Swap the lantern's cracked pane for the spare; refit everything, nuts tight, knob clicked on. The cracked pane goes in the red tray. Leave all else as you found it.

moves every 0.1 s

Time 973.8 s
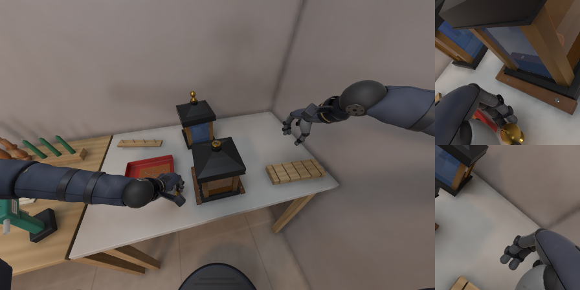C545 R563588348500600500474500597040t515519624i524574625m506574625r490541566l479539560e626533267 L457636320500600500474500403022t515473625i524436626m506435625r490458557l478459552e376557286 E500545

L503463508t500497499i499502499r500501503l501501503e500475499
R500500500 L505456515t500496499r500501503e502471500
L506451520t501491498i499504499m499503499e501468499
L506448522t501486496i499507498m499506498r500500499e504469499
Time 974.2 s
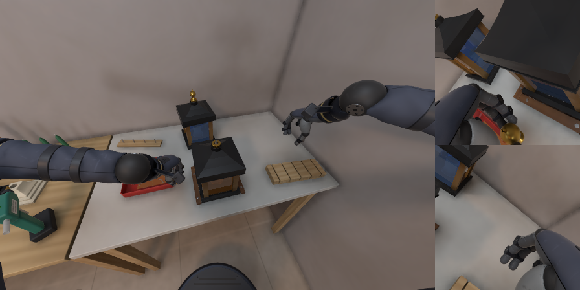C545 R563587348500600500474500597040t515519624i524574625m506574625r490541566l479539560e626534267 L458617327500600500474500403022t515472624i524436625m506435625r490459560l479459554e376545286 E500545

L507448522t502480494i498511497m499509497r500499498l500500498e504470499
L507448522m500509497r500499497e507473500
L507449523e508473500
L510452523t501483495i499510497r500499498l500499498e511474503
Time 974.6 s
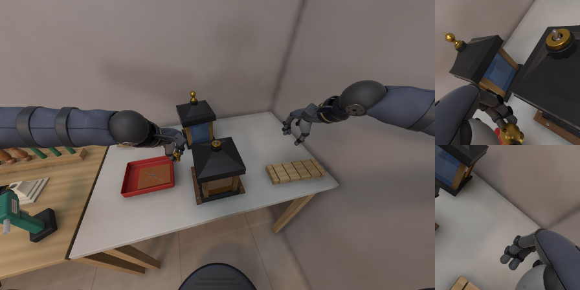C545 R563588348500600500474500597040t515519624i524574625m506574625r490541566l479539560e626533267 L461598335500600500474500403020t516471624i524436625m506436625r490458558l478459553e379533286 E500545

L514457522t501485496i499509498m500507498e516477508
L522465521t501487497i499508498m500506498e522480514
L529474521t501489497i499506498m500505498r500500499e528483519
L538483521t501491498i499505498m500503498e537487525
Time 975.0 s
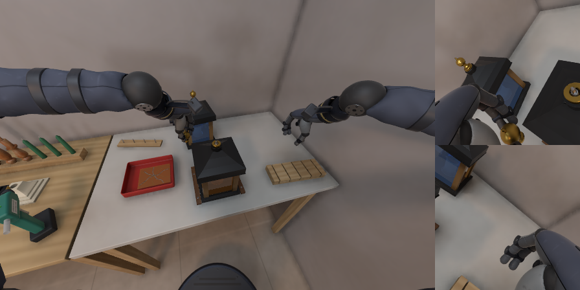C545 R563588348500600500474500597040t515519624i524574625m506574625r490541566l479539560e626533267 L470582345500600500474500403020t515472624i524437626m506436625r490457556l478458551e388525292 E500545

L544490519t500493499i499504499m500502499e541489526
L544492511t500495499i499503499r500500501l501500501e539490522
L540489502t501494498i499504499e534490516
L531483491t501494499i499504499r500500502e525487507
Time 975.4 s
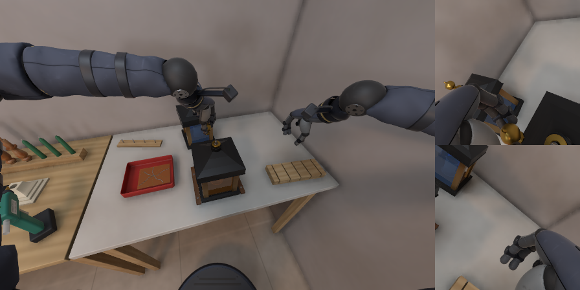C545 R563588348500600500474500597040t515519624i524574625m506574625r490541566l479539560e626533267 L490577349499600500474500403022t515472624i524436625m506435625r490457557l479458552e404520301 E500545

L523477481r500501501l500501501e517484500
L514476475t501491498i499505499m500504499e508484495
L508479476t501489497i499506498r500500499e503486493
L503488485t500491498l500499499e500492495
